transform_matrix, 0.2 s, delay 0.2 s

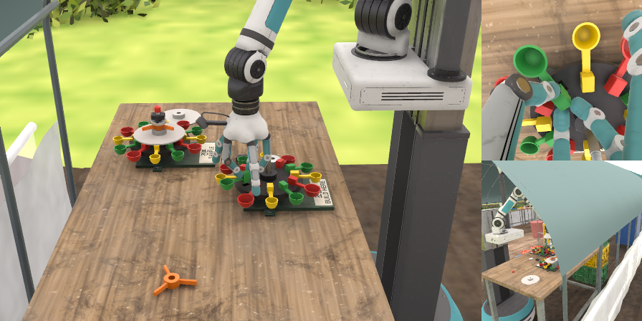R 418 321 87, 0 0 -100, -86 -51 0, 18, tips 0 -17 146, 89 -29 145, 10 14 147, -10 14 146, -89 -29 144. Base. Camera 434 1507 722, 0 -89 -46, -100 1 -1
matrix: 0.510 -0.860 -0.002 0.418 -0.860 -0.510 0.001 0.321 -0.002 0.001 -1.000 0.087; gripper: 0.018; thumb: 0.000 -0.017 0.146; index: 0.089 -0.029 0.145; middle: 0.010 0.014 0.147; ring: -0.010 0.014 0.146; little: -0.089 -0.029 0.144
base: 0.000 0.000 0.000

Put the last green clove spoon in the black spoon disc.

matrix: 0.517 -0.856 0.005 0.418 -0.856 -0.517 0.000 0.320 0.002 -0.005 -1.000 0.082; gripper: 0.003; thumb: 0.000 -0.008 0.141; index: 0.089 -0.028 0.145; middle: 0.005 0.006 0.142; ring: -0.005 0.007 0.142
